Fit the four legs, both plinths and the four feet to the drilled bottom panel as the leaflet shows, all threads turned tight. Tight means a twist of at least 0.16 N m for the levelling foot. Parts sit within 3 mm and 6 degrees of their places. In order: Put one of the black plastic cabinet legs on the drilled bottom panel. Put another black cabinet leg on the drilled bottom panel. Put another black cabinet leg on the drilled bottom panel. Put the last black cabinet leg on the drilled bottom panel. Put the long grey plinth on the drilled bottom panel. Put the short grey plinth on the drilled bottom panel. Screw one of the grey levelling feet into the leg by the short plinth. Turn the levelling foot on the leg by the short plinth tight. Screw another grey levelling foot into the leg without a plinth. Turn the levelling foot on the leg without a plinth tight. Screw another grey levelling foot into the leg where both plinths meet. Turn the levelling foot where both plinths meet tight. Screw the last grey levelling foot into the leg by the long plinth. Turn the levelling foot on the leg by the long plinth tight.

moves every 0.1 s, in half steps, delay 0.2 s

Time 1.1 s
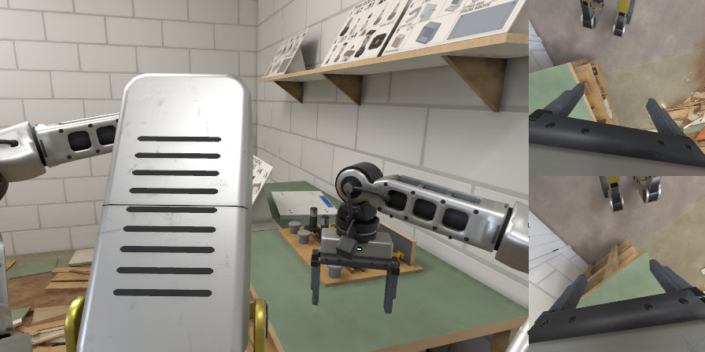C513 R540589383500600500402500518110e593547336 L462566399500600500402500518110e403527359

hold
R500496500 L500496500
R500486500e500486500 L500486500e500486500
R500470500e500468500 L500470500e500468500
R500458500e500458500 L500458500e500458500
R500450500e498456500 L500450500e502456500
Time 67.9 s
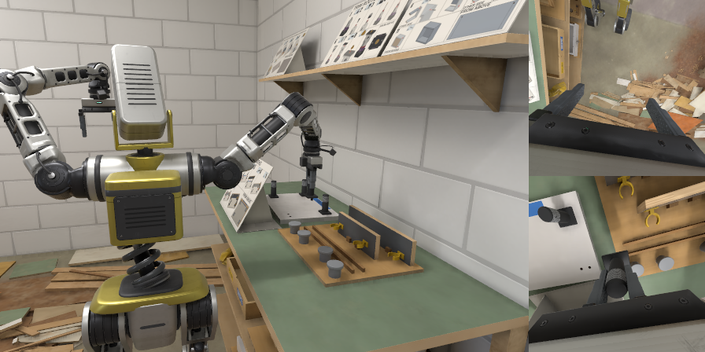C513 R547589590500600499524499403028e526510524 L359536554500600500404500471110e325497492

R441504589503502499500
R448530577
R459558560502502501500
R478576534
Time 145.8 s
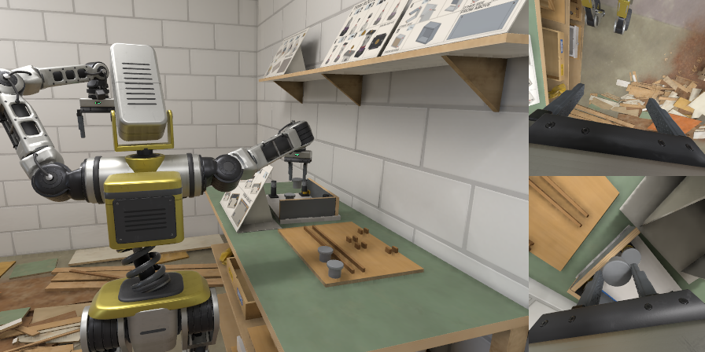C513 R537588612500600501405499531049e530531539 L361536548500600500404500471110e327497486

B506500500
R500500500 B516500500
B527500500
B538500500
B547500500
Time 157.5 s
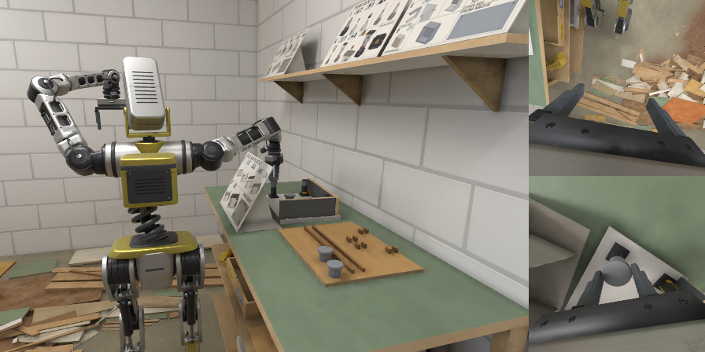C513 R514605689499600499554501584049e506533620 L338536626500600500404500471110e304497564

R500500500500508500495
R500500500500546500500
R500502500500586500500
R500502500499602497500
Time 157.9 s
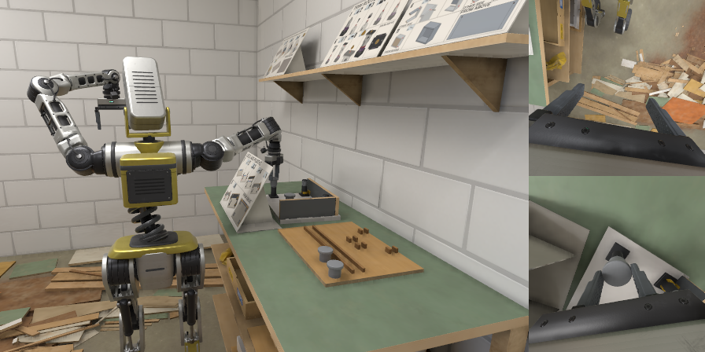C513 R514605689499600499566501575049e505533620 L338536626500600500404500472110e304497564

R500502500499606497500e495492502
R501502498500606500500
R501502498500606500500
R501502498498606499500
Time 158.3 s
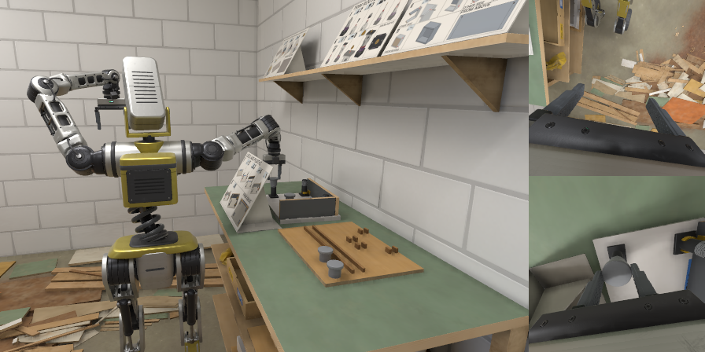C513 R514605689499600500599501516049e504531621 L338536626500600500404500472110e304496564

R500502500496606498500
R501502498498606499500
R501502498498606499500
R501502498496606498500
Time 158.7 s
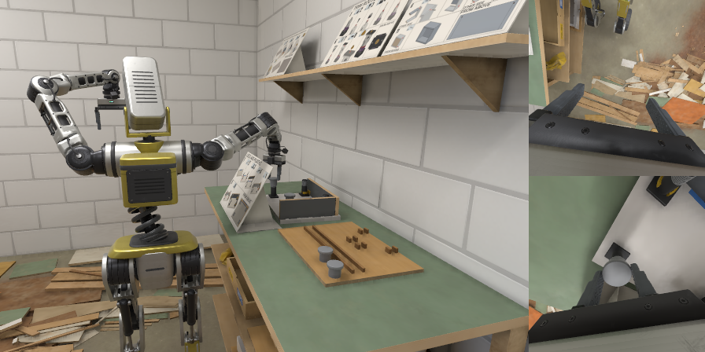C513 R514606689499600500579501439049e502529622 L338536626500600500404500471110e304496564

R499502497496606498500
R499502497496604498500
R499502497496604500500
R499502497496606500500
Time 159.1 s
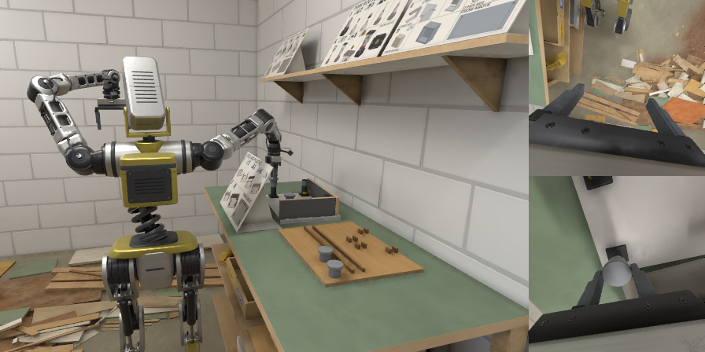C513 R514606689499600501511501401049e499525623 L338536626500600500404500471110e304496564

R499502497496606500500
R497502496497606501500
R497502496497606501500
R497502496496606503500
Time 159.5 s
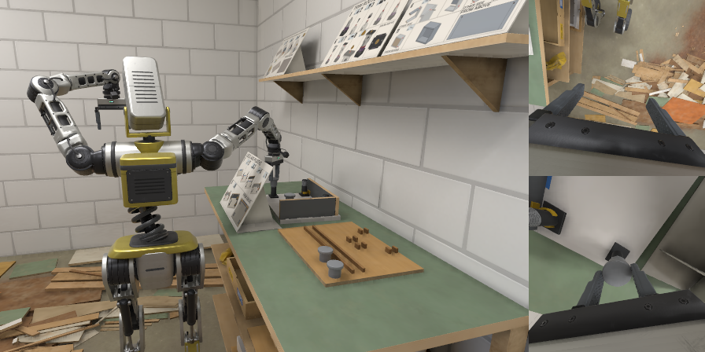C513 R514606689500600501436501423049e494522626 L338536626500600500404500471110e304496564

R496502498496606503500
R496502498499606502500
R496504498499598502500
R497502501499560502500
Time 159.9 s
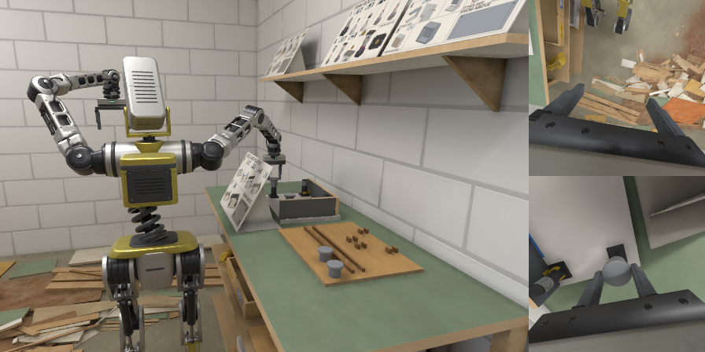C513 R514606689501600500400501494049e489521629 L338536626500600500404500472110e304496564

R497502501499520502500
hold
hold
R497502501501500503510
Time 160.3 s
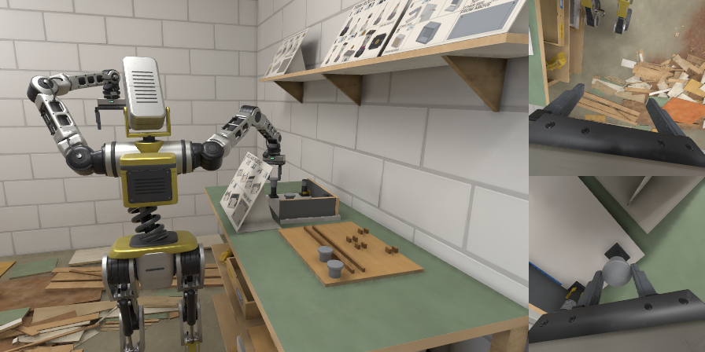C513 R514606689501600500405501531049e485520631 L338536626500600500404500472110e304496564

hold
hold
R500500500500498500500
R500500500500474500500
R500500500500432500500
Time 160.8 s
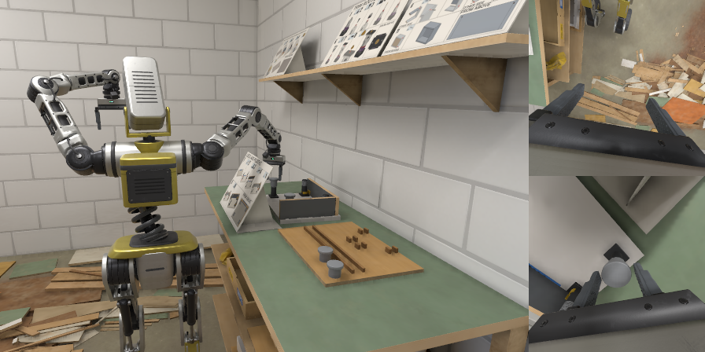C513 R514606689500600500405500531059e485520631 L338536626500600500404500471110e304496564

R502500501502404501500
R502498501502396501500
R500500500500394500500
R500500500500394500500
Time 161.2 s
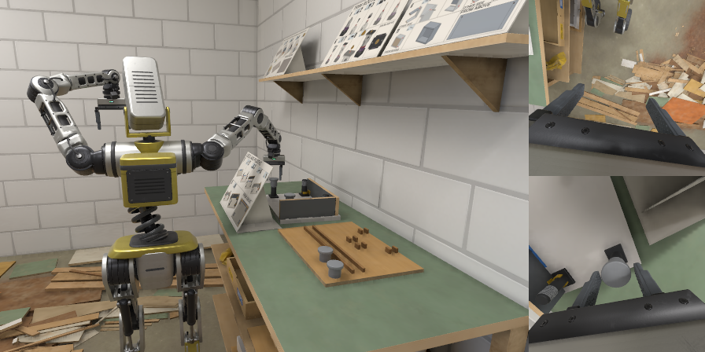C513 R514606689499600500403500478059e490521628 L338536626500600500404500471110e304496564

R500500500502394501500
R500500500502396501500
R500500500501396498500
R500500500501394498500
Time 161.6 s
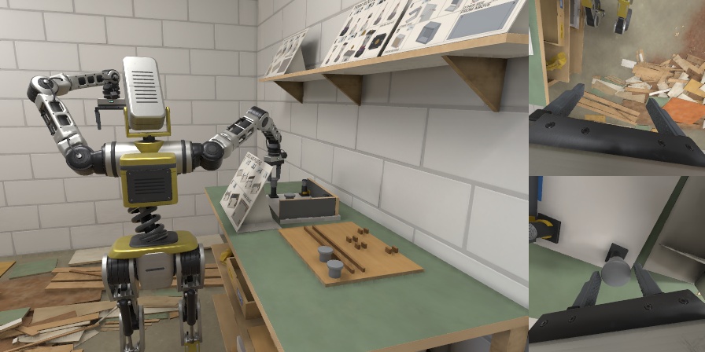C513 R514606689499600500441500419059e494523626 L338536626500600500404500471110e304496564

R500500500502394501500
R500500500502394501500
R500500500500396500500
R500500500500396500500
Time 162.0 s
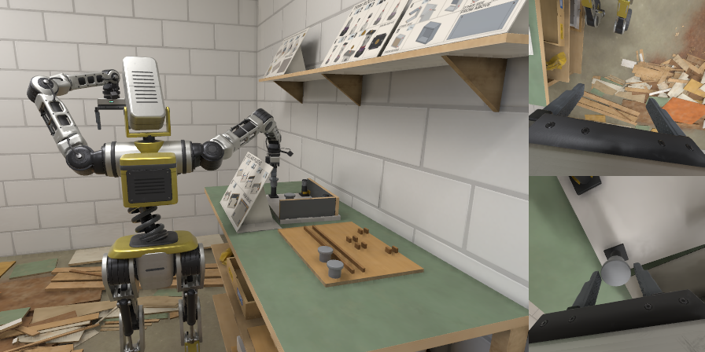C513 R514606689499600501527501404059e500526623 L338536626500600500404500471110e304496564

R502500501502394501500
R500500500501394498500
R500500500501394498500
R500500500500394500500
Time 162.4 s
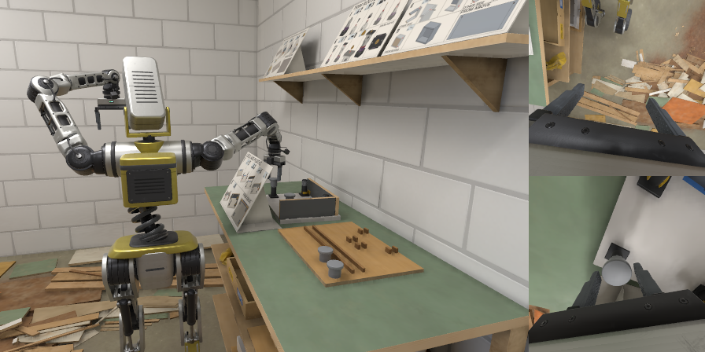C513 R514606689498600500583502444059e502529621 L338536626500600500404500471110e304496564

R500500500502396501500
R500500500502396501500
R500500500500394500500
R500500500500394500500
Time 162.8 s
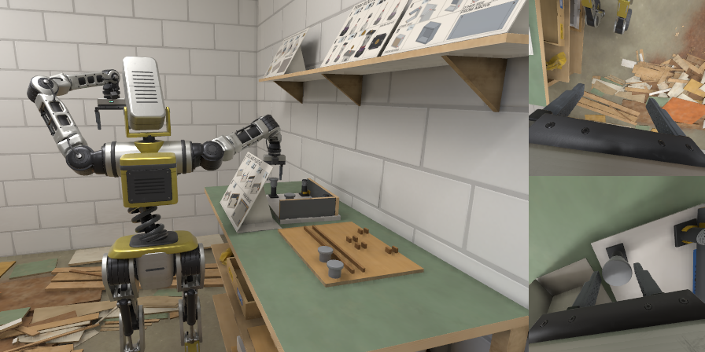C513 R514606689499600500598501522059e505531620 L338536626500600500404500471110e304496564

R500500500502418501495
R500500500500462500500
R500500500500490500495
hold
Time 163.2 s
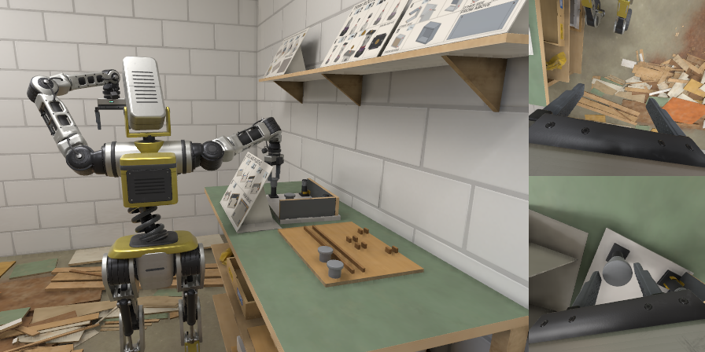C513 R514606689499600500555501583054e506534620 L338536626500600500404500472110e304496564

R500500500500502500495
hold
R500500500500524500495
R500500500500566500500
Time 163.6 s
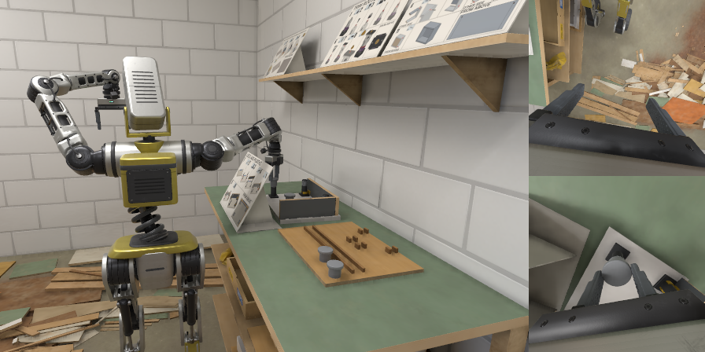C513 R514606689499600500554501584049e506534620 L338536626500600500404500471110e304496564

R500502500500596500500
R500502500498606499500
R500502500498606499500e494494504
R499502497498606499500
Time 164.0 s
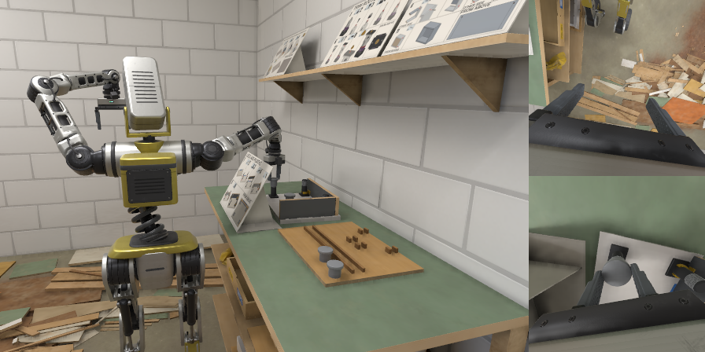C513 R514606689498600500585501553049e505532620 L338536626500600500404500471110e304496564

R499502497498606499500
R500502500497606501500
R500502500497606501500
R500502500497606501500
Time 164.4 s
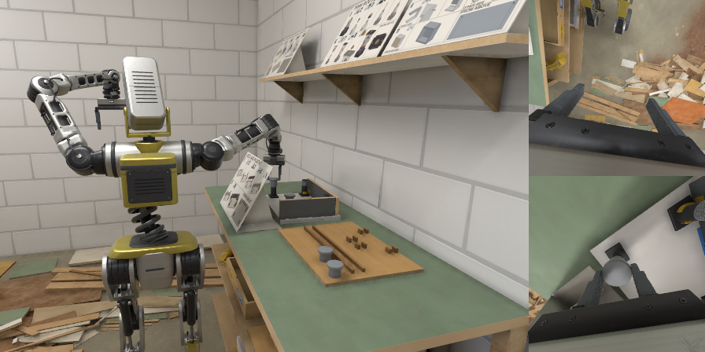C513 R514606689499600501597501475049e504530621 L338536626500600500404500471110e304497564

R499502497497606501500
R499502497497606501500
R499502497497604501500
R499502497496604500500
